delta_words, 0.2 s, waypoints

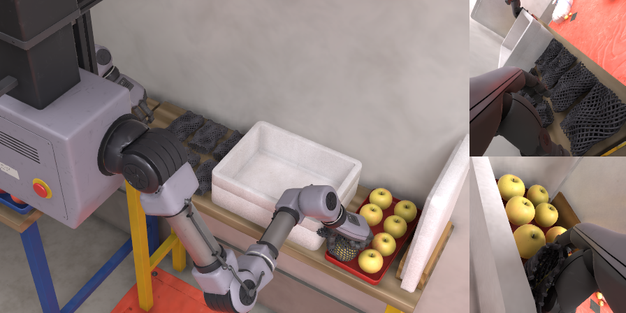R 336 1326 1086, 0 100 0, 98 0 18, 56, tips 15 8 123, 23 78 125, 5 80 125, -11 40 66, -27 38 59. L -258 1274 1512, 14 97 22, -85 0 52, 82, tips 14 2 124, 25 -95 125, 5 -95 125, -11 -40 66, -27 -38 59. Base. Camera 1376, 2 69 73, 100 -3 0

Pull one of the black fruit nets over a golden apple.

R down 12 near 1 tipaway 0 close 15t500510501i500501500m500499500r500500497l500500498 L right 0 close 1t500500500i500500500r500500499l500500500 B500500500
